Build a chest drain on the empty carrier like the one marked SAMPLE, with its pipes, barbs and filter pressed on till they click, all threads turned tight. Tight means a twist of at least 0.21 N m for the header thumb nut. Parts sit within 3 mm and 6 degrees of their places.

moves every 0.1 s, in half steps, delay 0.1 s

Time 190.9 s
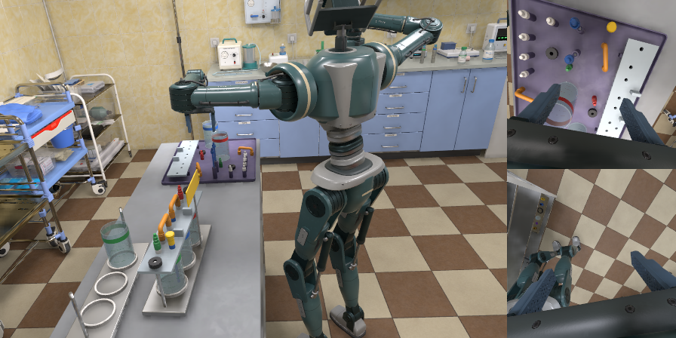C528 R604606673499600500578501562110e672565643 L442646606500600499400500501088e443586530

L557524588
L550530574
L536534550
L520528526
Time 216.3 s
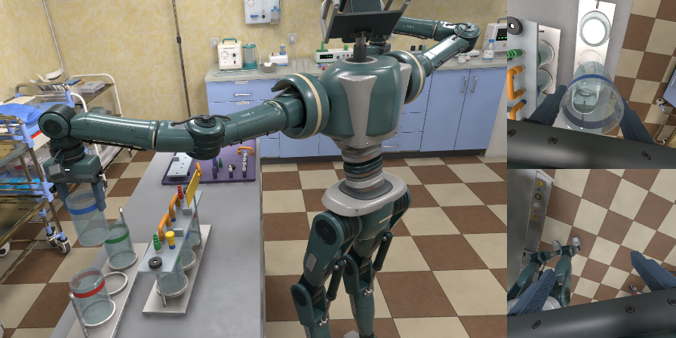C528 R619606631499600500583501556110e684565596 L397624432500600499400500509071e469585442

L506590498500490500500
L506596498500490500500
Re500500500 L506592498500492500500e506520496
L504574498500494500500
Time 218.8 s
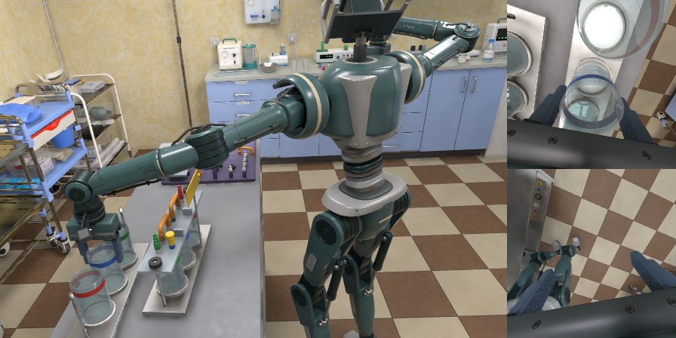C528 R619606631499600500583501556110e684565596 L398662432501600499400501500071e470591441

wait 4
L500500500500500500525
hold
hold
hold
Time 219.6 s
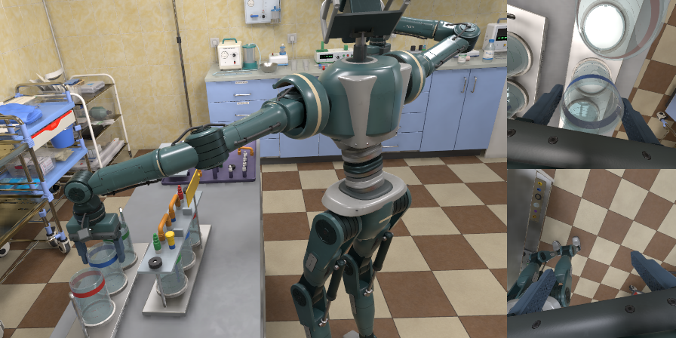C528 R619606631499600500583501556110e684565596 L398662432500600499400500500085e470591441

hold
hold
L500498500
L500488500
L500474500
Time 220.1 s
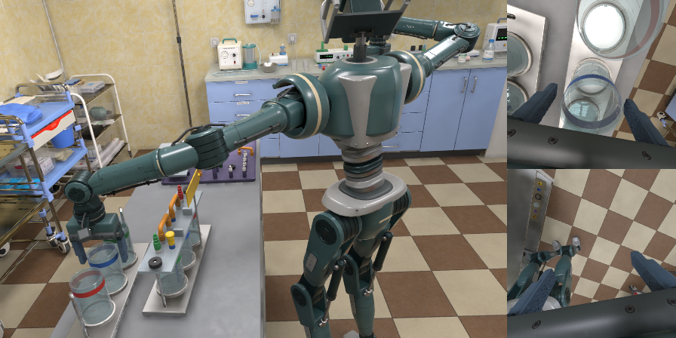C528 R619606631499600500583501556110e684565596 L398662432500600499400500500096e470591441

L500444506
L502422520
L502432554500496500500
L503456586500494500500
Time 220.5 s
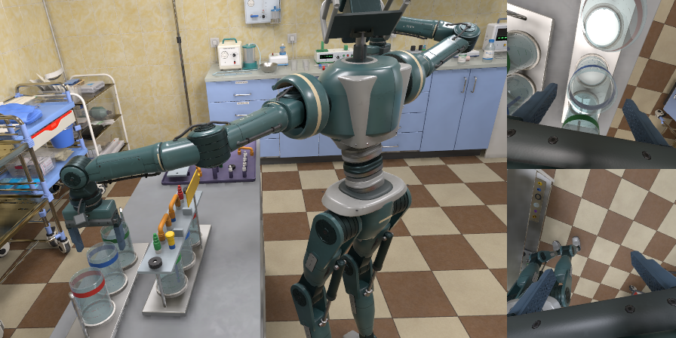C528 R619606631499600500583501556110e684565596 L398649435500600499400500500096e473588438

L501474606500494498500
L501482610502492498500e486504512
L501488610502490500500e482508516
L503492610500490500500
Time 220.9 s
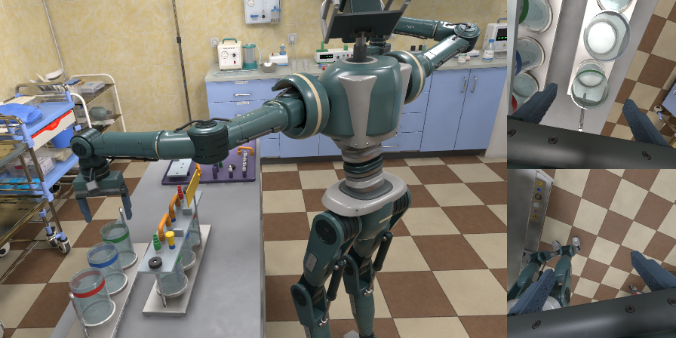C528 R619606631499600500583501556110e684565596 L398644455500600499400500495096e471587440

L503496610500490500500
L501498610502490500500
L501498610502488500500
L503500610500488500500
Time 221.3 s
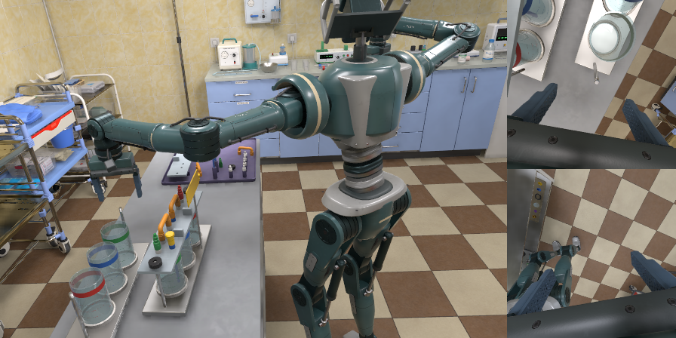C528 R619606631499600500583501556110e684565596 L399643479500600500401500487096e466588446

L503502608500488500500
L501502608500488500500
L501504608500490500500
L503506610502490500500
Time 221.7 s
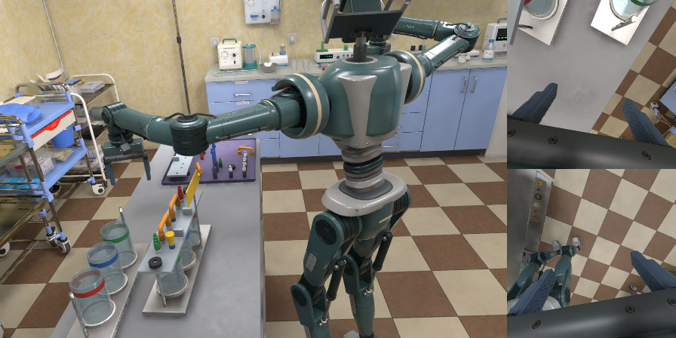C528 R619606631499600500583501556110e684565596 L399643506500600499403500477096e456589460

L503508610502490500500
L501510608500490500500
L501518606500492500500e473500580
L501528598500494500500
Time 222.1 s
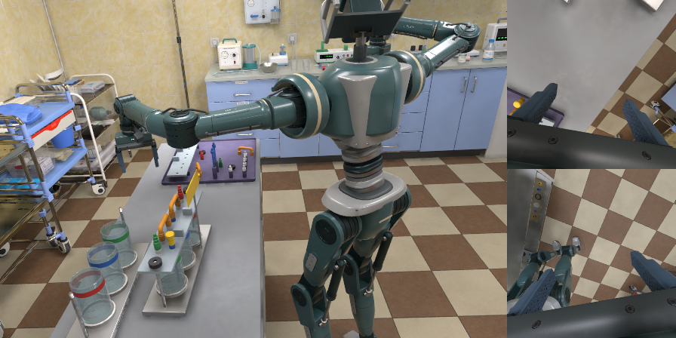C528 R619606631499600500583501556110e684565596 L399646530500600500405500469096e449590478

L500532572
L502538544500498500500
L500524520
hold
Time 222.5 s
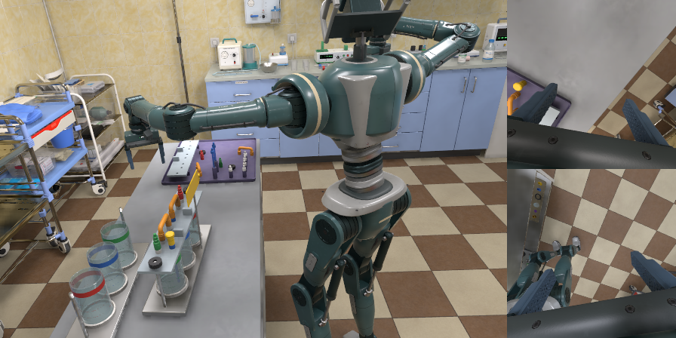C528 R619606632499600500583501556110e684565596 L400652544500600499406500467096e447591487

hold
hold
hold
B502500496
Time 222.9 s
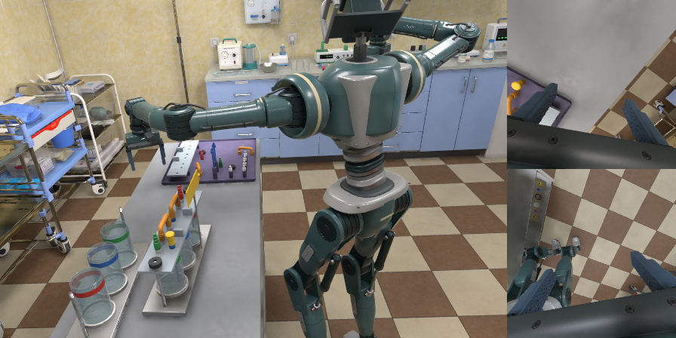C528 R619606631499600500583501556110e684565596 L400653544500600500406500467096e447592487

B507498484
B513497467
B519495452
B524493441
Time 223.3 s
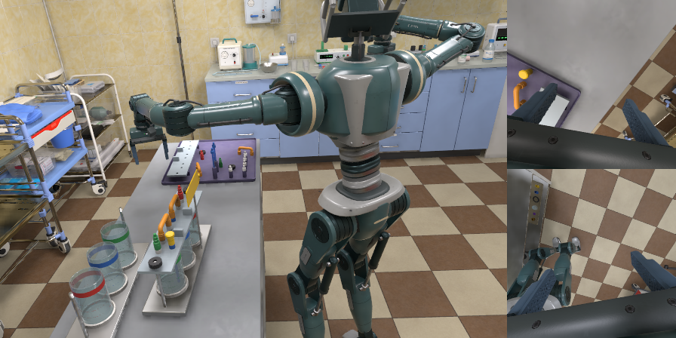C528 R627606632499600500588501548110e689565591 L401653565500600500403500476096e443592504

B526493436
B526493435
B524493440
B520495451
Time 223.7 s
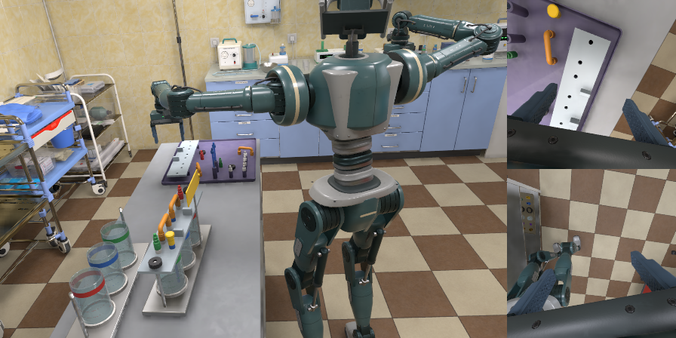C528 R645606632499600500595501531110e698565580 L410653610500600499400500495096e440592542

B514497465
B507498482
L498500496502500500500
hold
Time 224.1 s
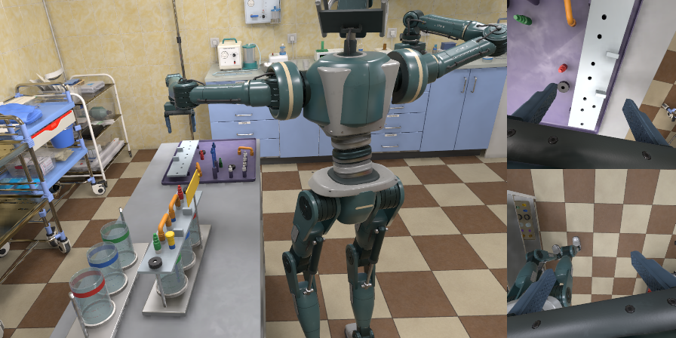C528 R651606631499600500597501524110e700565576 L415653626500600499400500502096e440592555

hold
hold
hold
hold
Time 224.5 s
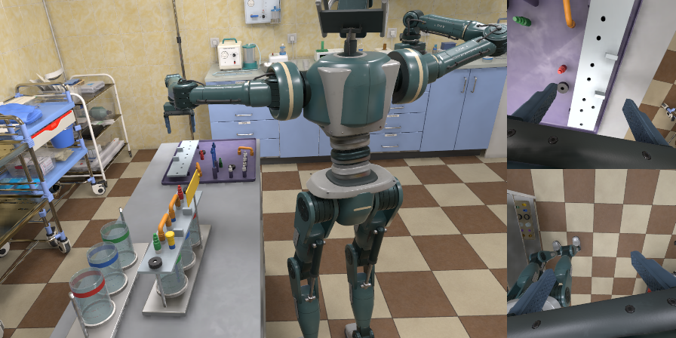C528 R651606631499600500597501524110e700565576 L415653625500600500400500501096e440592554

L500504500
L498524498
L496548496
L494572496
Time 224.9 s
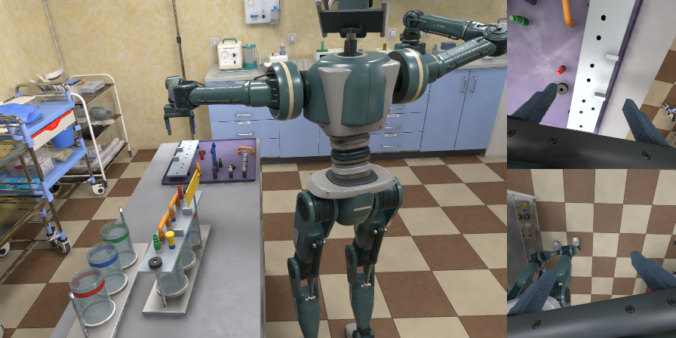C528 R651606631499600500597501524110e700565576 L415657624500600500400500502096e440592554

L492584496498500500500
L496576496
L498554500
L498526500
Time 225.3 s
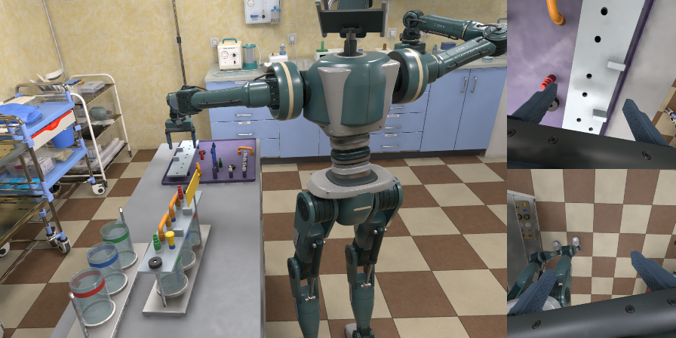C528 R651606631499600500597501524110e700565576 L414674624500600499400500502096e442599558

L500508500
hold
hold
L500518500
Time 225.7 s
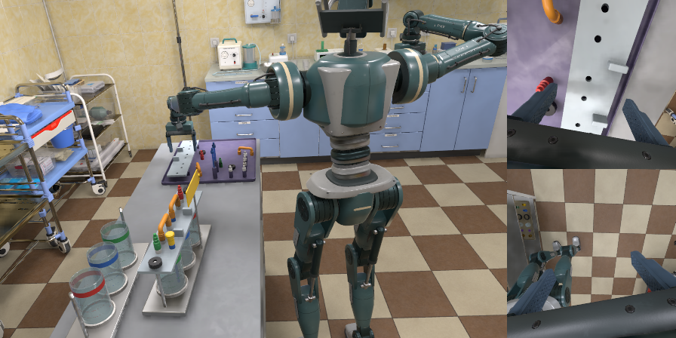C528 R651606631499600500597501524110e700565576 L414675624500600499400500502096e442599558

L500538500500498502500
L500544500
L500540500500500500500
L502524502
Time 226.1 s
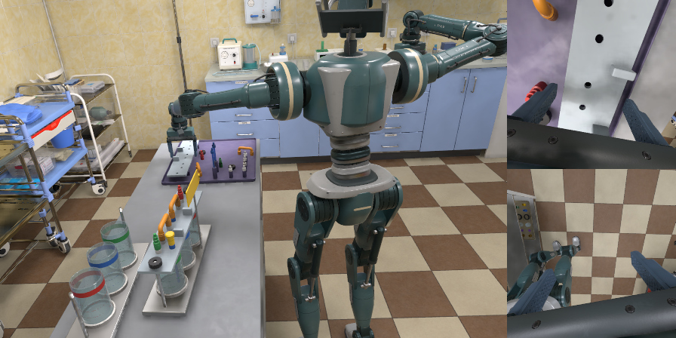C528 R651606631499600500597501524110e700565576 L414684624500600499400500501096e443603560

hold
hold
L500500500500500500474
hold
hold
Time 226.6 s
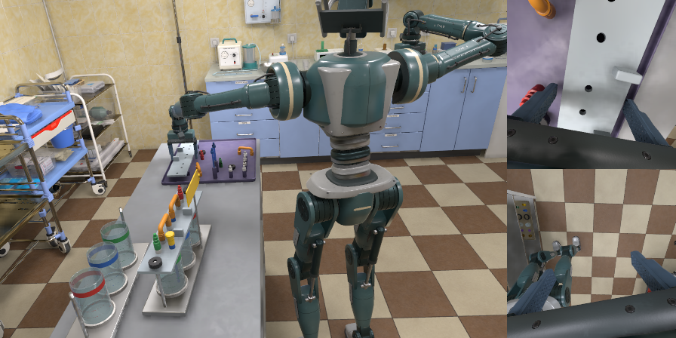C528 R651606631499600500597501524110e700565576 L414685624500600499400500501095e443603560

hold
hold
hold
L500498500
L500494500
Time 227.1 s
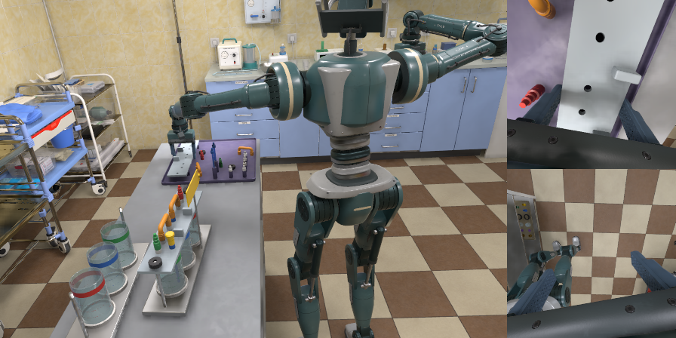C528 R651606631499600500597501524110e700565576 L414685624500600499400500501079e443603560

L498484496
L492458482500502500500
L486438462500504500500
L478430440500506500500
